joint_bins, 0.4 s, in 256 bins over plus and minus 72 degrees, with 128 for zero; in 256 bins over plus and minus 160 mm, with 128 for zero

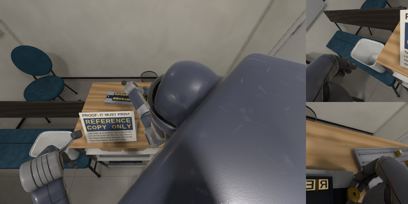R joints 33 19 2 68 -36 -73 73, 387 -537 42, 0 0 -100, -18 -98 0, 20, tips 15 28 125, 24 63 126, 6 63 126, -10 43 56, -22 42 51. L joints -34 17 -6 108 -21 -95 33, 429 4 230, 0 0 -100, -100 0 0, 96, tips 15 12 123, 21 -106 124, 4 -106 125, -13 -107 122, -28 -104 102. Torso joints 720. Base. Head -62 54. Camera 67 -65 772, 27 -52 -81, -88 -47 0

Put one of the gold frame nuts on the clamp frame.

122 159 140 85 121 96 195 14 128 130 127 128 127 127 128 127 127 128 128 128 128 128 128 128 128 128 128 128 128 128 255 128 128 128 128 128 128 128 128 128 128 128 128 128 128 128 128 128 128 128 128 128
